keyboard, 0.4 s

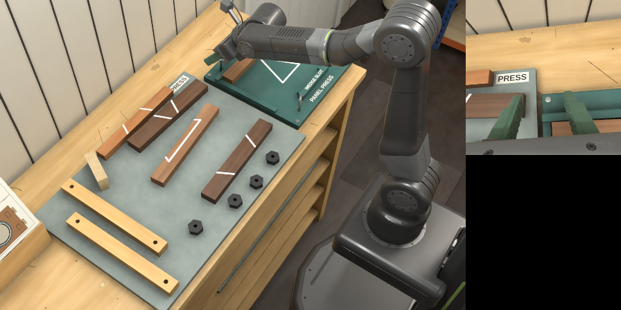R -47 1061 1100, -55 76 34, 56 4 83, 49. Base. Camera 1175, 0 81 59, 100 0 0

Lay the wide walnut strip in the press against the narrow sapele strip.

> a34 f5 s33 i1 q29 l1
